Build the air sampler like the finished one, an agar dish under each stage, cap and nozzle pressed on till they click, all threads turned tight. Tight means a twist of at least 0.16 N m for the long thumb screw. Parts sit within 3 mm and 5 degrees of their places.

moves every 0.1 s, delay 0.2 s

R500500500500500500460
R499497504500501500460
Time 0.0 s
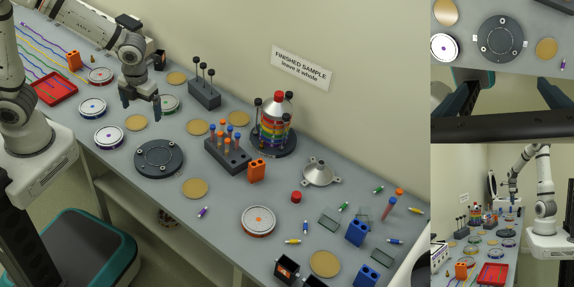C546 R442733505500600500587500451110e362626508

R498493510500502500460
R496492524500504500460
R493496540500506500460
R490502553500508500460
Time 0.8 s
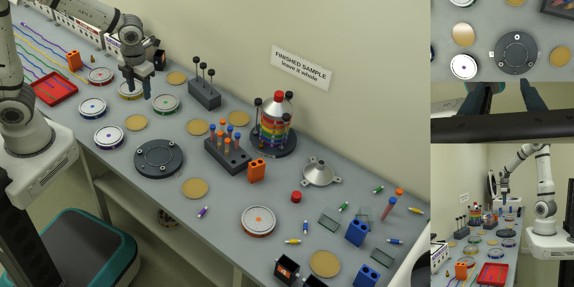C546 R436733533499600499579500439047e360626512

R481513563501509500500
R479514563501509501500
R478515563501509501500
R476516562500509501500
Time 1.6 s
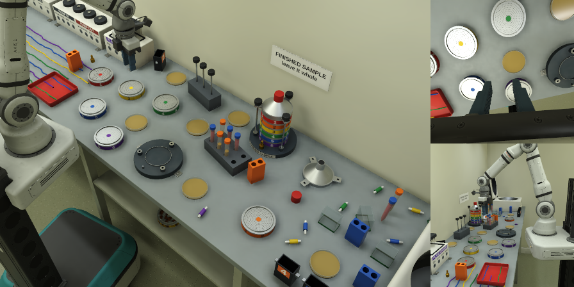C546 R418745583498600498560499420032e368630531

R469517559500509500500
R468518557500508500500
R467518556501508501500
R466519555501509501500
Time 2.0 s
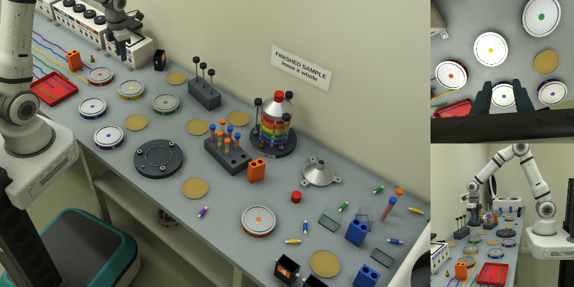C546 R406752607498600497550499414032e369635546

R464519554501509501500
R462521553500508501500
R462521552500508501500
R461522551501508501500
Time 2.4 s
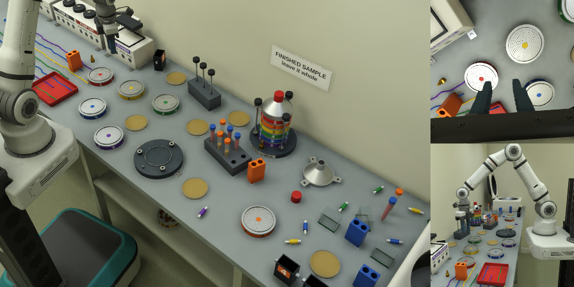C546 R392760628497600498539499408032e366643562

R460523550501508501500
R459525548501508501500
R459527546500508501500
R461529542500508500500
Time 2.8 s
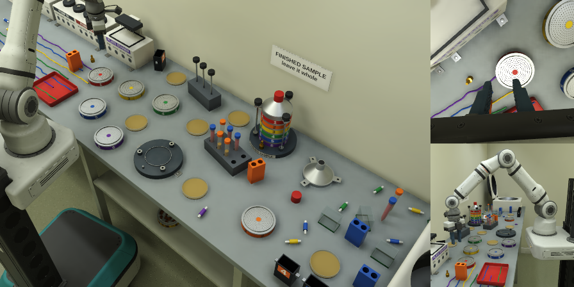C546 R375769649496600498529500404032e361654577

R464530536501507500500
R473527526501505501500
R484523515
R494515507
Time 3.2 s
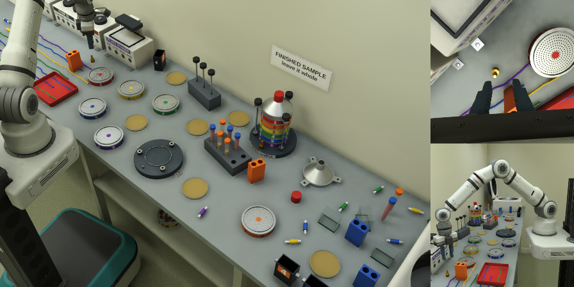C546 R361781663495600498520499402032e355667589

R498507502501501500500
hold
R500500499500500500500
hold
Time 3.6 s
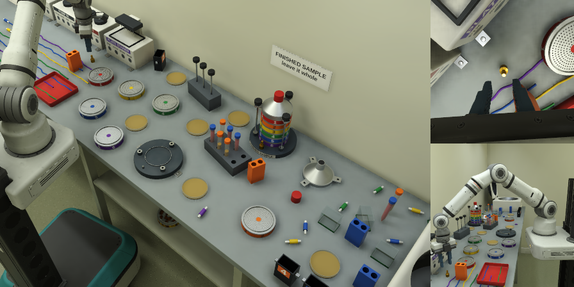C546 R359785665495600499518500402032e354669591

hold
R501503499
R503508498
R503516498
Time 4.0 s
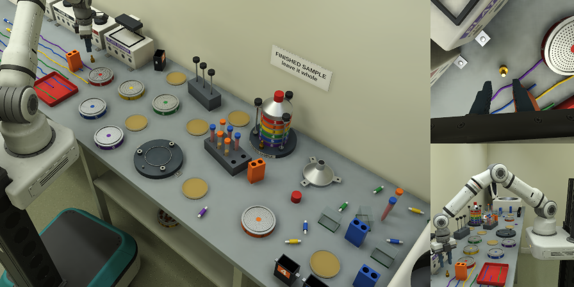C546 R359785665495600499518500402032e354670591

R502522499
R501522500
R500517500
R500512500
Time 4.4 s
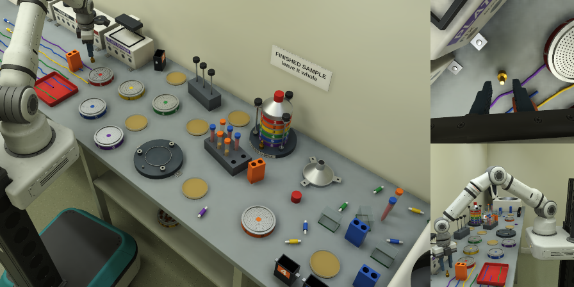C546 R360793664495600499518500402032e355674594

R500511500500500500468
R500508500
hold
hold
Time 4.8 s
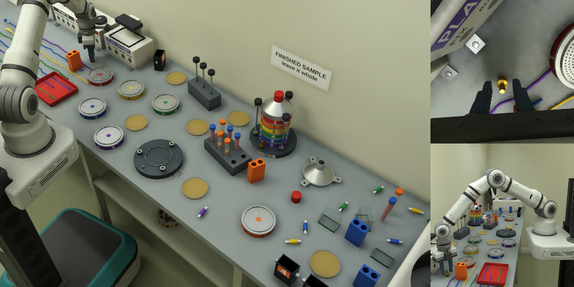C546 R360798664495600499518500402029e355677596

hold
hold
hold
R500496500
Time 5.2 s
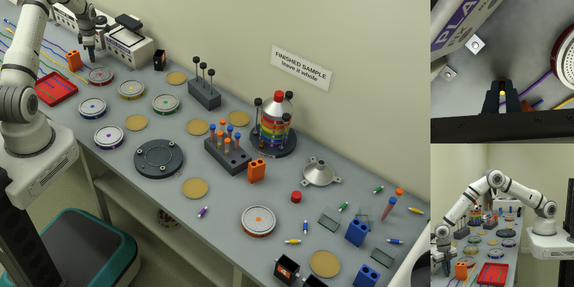C546 R360797664495600499518500402008e355677596

R500488500
R500476500
R500466499
R504464495
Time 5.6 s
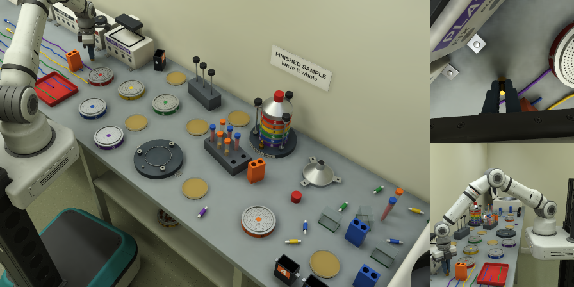C546 R360793664495600499518500402008e355674594

R511468489500498500500
R522474478500497500500
R533478465500495500500
R540482455500494500500
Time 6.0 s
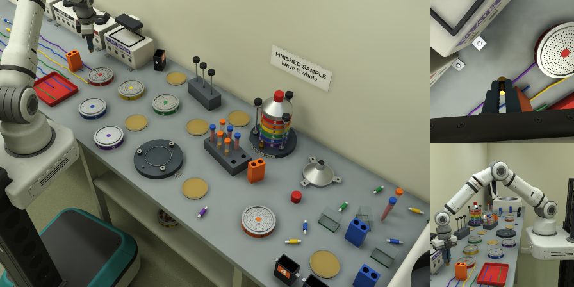C546 R364780660495600499521500402008e357664587

R543485451500494500500
R543488449499494499500
R542491448499493499500
R540493446499493500500
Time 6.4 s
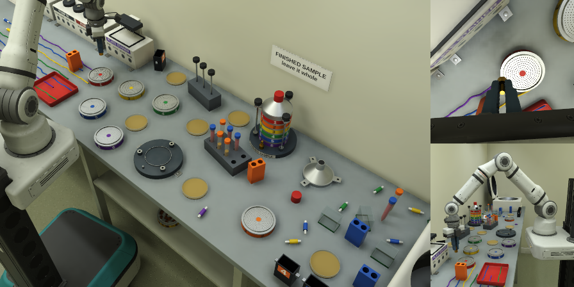C546 R381773641495600499529501404008e365652575

R539494444500493500500
R537494443500493499500
R535495442499493499500
R534497441499493500500
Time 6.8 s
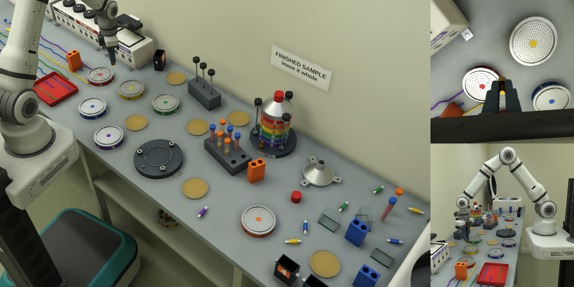C546 R397771618495600499538501408008e372644561

R533498441499494500500
R531498440500494499500
R529498439499493499500
R528499438499493499500
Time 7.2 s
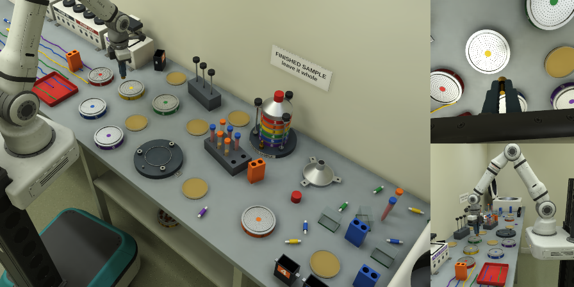C546 R410769594495600498547501411008e377639548

R527500437499493500500
R525501436499493500500
R523502435499493500500
R522503435499492499500
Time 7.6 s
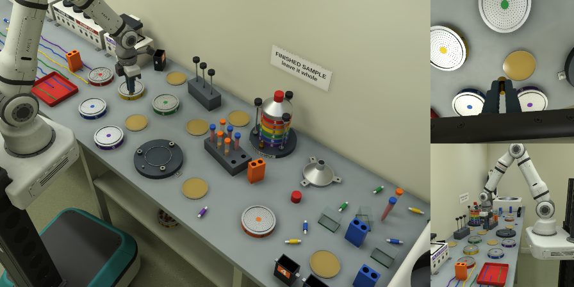C546 R421769569495600498555501417008e381635536

R521504435499492499500
R519505434499493499500
R517506434499493500500
R515509434499492500500
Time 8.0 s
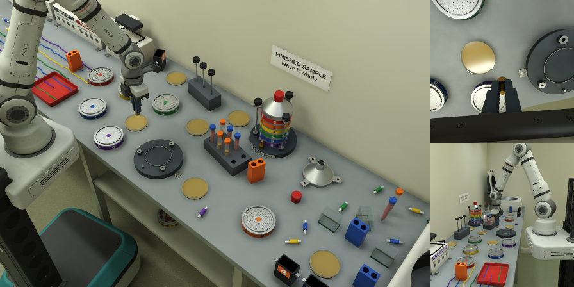C546 R428771546496600497563501422008e383634527

R514512434499492500500
R512516438499493499500
R509519444499493499500
R506521459499495500500
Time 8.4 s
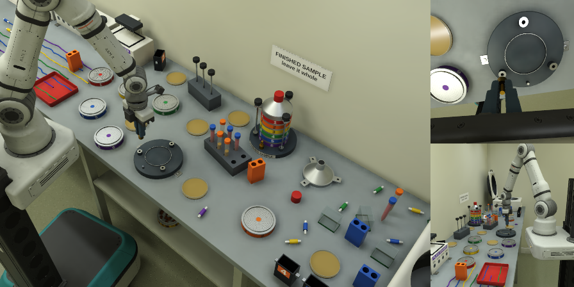C546 R434775516496600497572501430008e391636513

R504520475499497500500
R503515489
hold
hold
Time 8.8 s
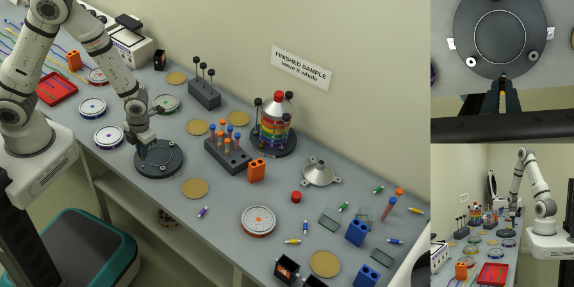C546 R436783504496600496575500434008e398640507

R501500500
hold
R499504499
R497509498
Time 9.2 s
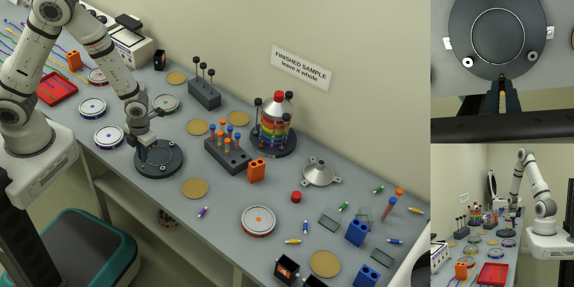C546 R436784504497600496575500434008e399640507

R497513498
R499514499
R500512500
R500510500
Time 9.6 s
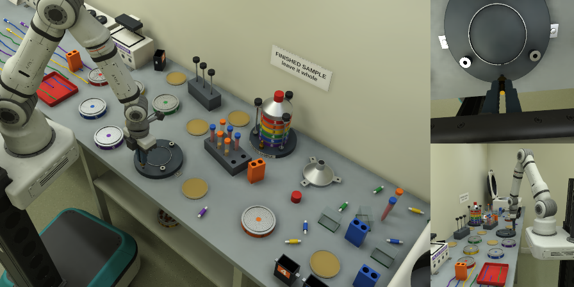C546 R435788504496600496575500434008e403643507

R500508500
R500508499
R500509499
R500512499
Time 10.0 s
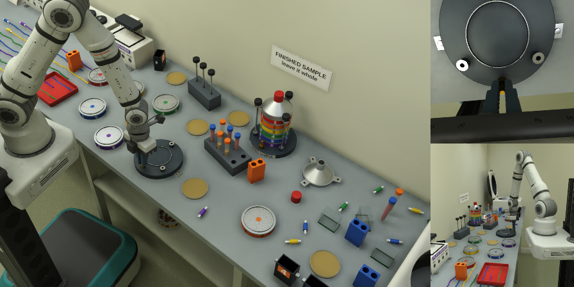C546 R435791504497600496575500434008e405644507

R500515499
R500517499
R500515499
hold
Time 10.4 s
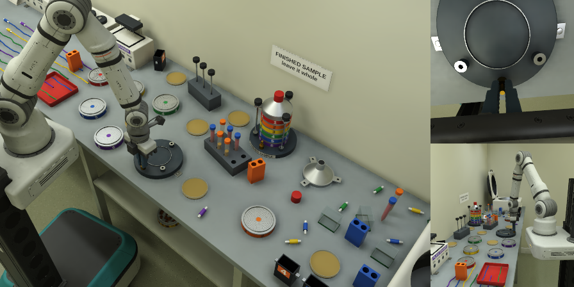C546 R435792504497600496575500434008e406645507

hold
R500511499
R500507499
R500502499
R500499499
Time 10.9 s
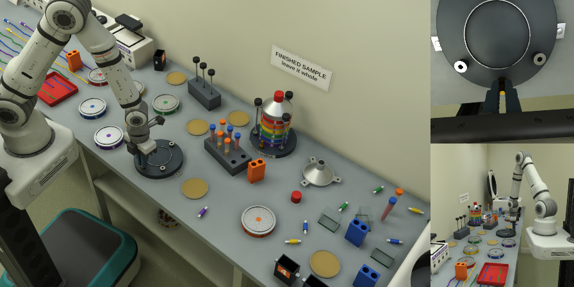C546 R435792504497600496575500434008e406645507

R500498499
hold
hold
R500498499500500500515
hold
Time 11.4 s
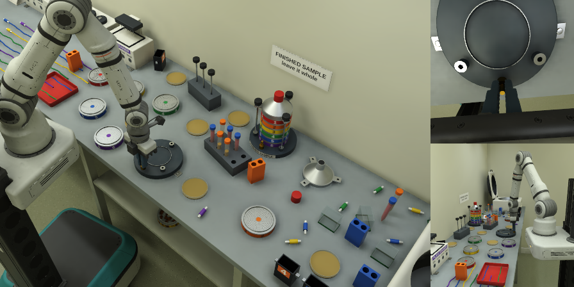C546 R435792504497600496575500434008e406645506

hold
hold
hold
hold
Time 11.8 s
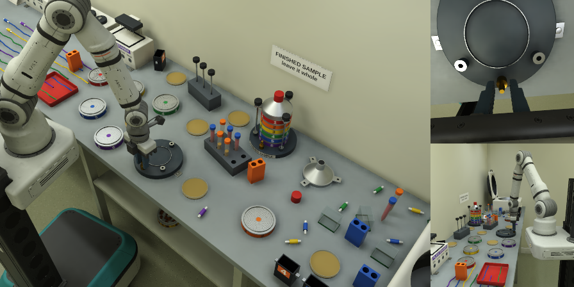C546 R435791503497600496575500434023e405645506

R500497500
R500490500
R500483502
R500478505500499500500
R502476515500497500500
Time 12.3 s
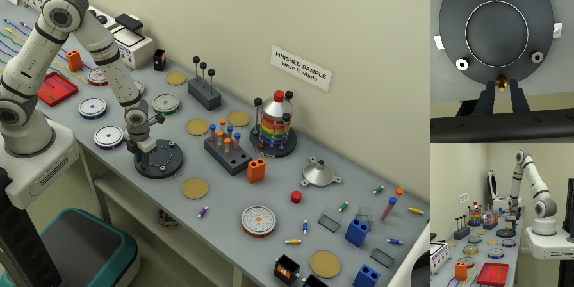C546 R435788504497600496575500434023e402643507

R505476531500495500500
R508478547500493500540
R509482558501491500540
R510487564501490500540
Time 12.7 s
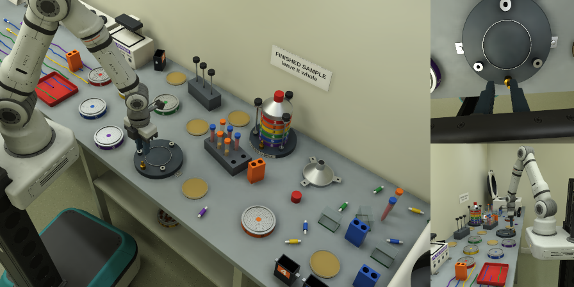C546 R437778515497600496579500439026e394638513

R510491566501490500540
R510493566501490500540
R510495566502490500540
R510497566502490499540
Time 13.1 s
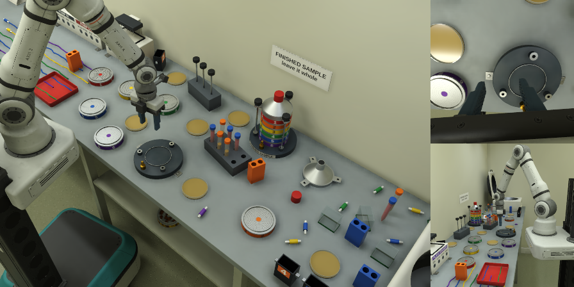C546 R441774541498600496587500451062e392638525

R511499567502490499533
R511500567501490500500
R511502567501490500500
R511503566502490500500
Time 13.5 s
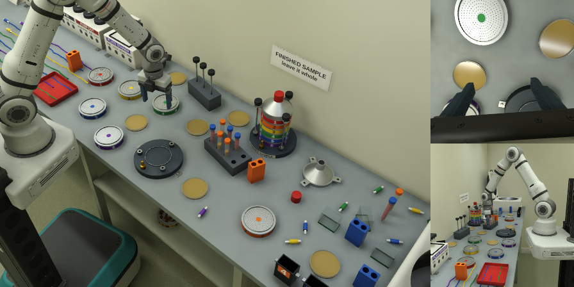C546 R445773568499600497593500463098e394643538

R510504566502490500500
R510504566502489500500
R510506566501489499500
R511508565501490499500
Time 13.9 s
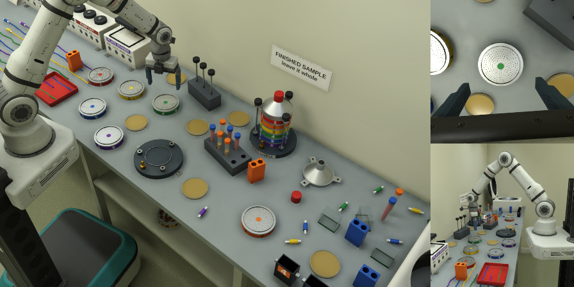C546 R449774595499600498597500477104e398652552

R511510565501490500500
R510513561502491500500
R508515555502491500500
R506516542501493500500
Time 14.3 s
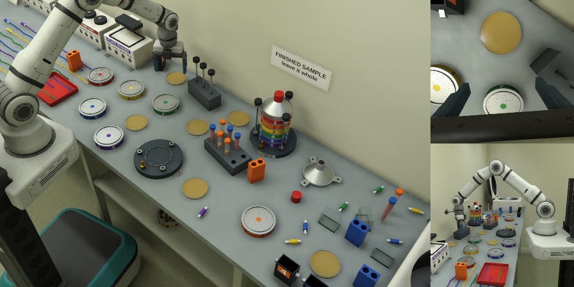C546 R454778621500600499600500491104e401666566

R505516527501496500500
R503513513
R501506504
hold
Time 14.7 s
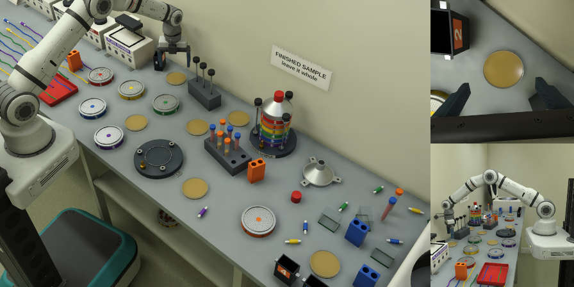C546 R456785634499600499600501498104e403677574

hold
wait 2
R501506499
R501514499
R501523498
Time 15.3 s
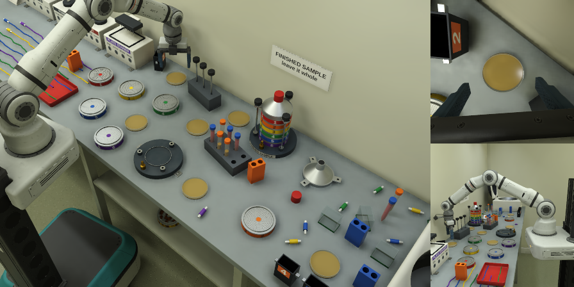C546 R456785634500600500600500498104e404677574

R500526498
R500523499
R500518500
R500513500
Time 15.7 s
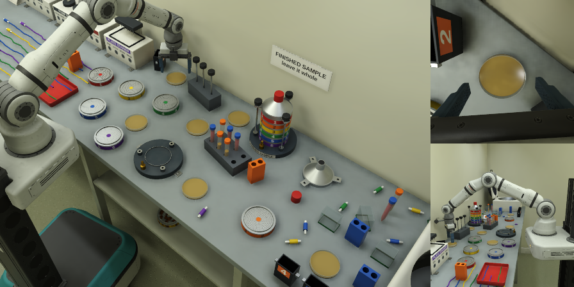C546 R456794633500600500600500498104e406683576

R500511500500499499481
R500506500
R500502500500500500500
hold
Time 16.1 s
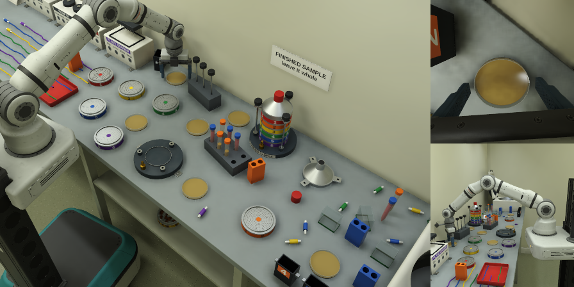C546 R456800633500600500600500499101e406685577

hold
hold
R499498500
R500492500
R500483499
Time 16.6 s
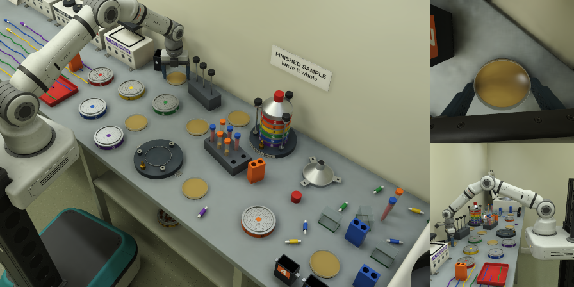C546 R456800633500600500600500498088e406685577

R500470496
R499460491500501500500
R498455477500504500500
R497458461500507500500
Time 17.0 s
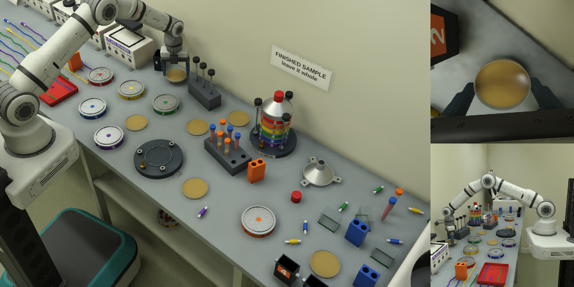C546 R456791632500600500600500498088e404678574

R497466448500509500500
R496474441500510500500
R496483438500511501500
R496488436499512501500
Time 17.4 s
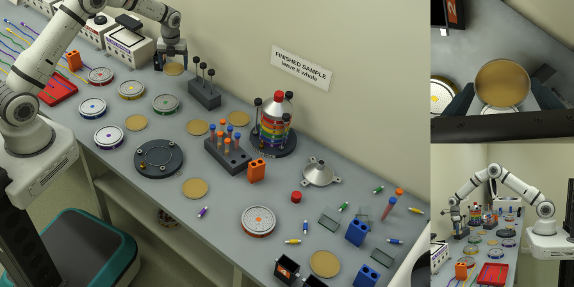C546 R455776616501600500599500488088e400660561

R496493434499512500500
R495496434499511500500
R495499434500511500500
R496501435500511500500
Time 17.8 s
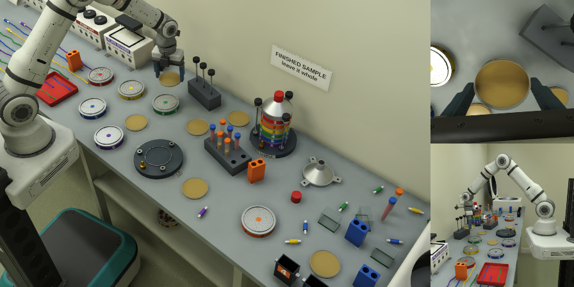C546 R453771590500600500596500472088e398648546

R496504435499511500500
R496505435499511500500
R496508435499511500500
R497510435499512500500
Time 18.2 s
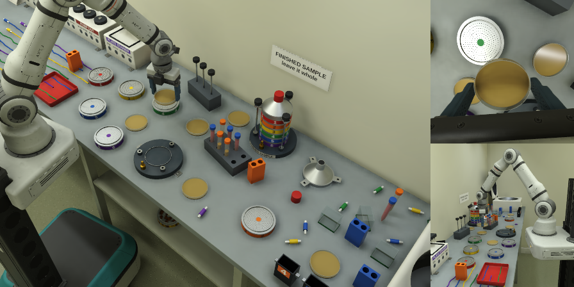C546 R451772563500600500590500457088e396642533

R496513436499512500500
R496515437500511500500
R496518443500509500500
R497520452499508500500
